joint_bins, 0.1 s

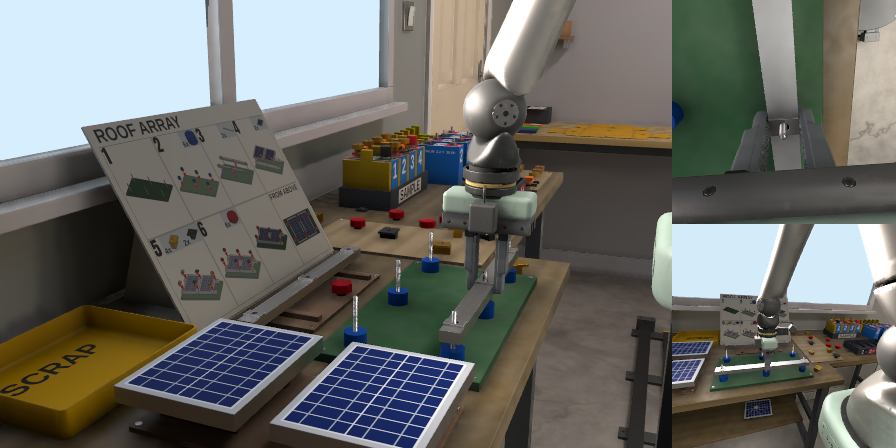R joints 62 23 3 134 -3 23 -57, 221 -311 880, 0 0 -100, 0 100 0, 24. Torso joints 533. Base. Camera 1119 -126 1197, -88 -39 -26, -40 91 -1

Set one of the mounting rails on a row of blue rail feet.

128 130 128 128 128 126 128 0 128 128 128 128
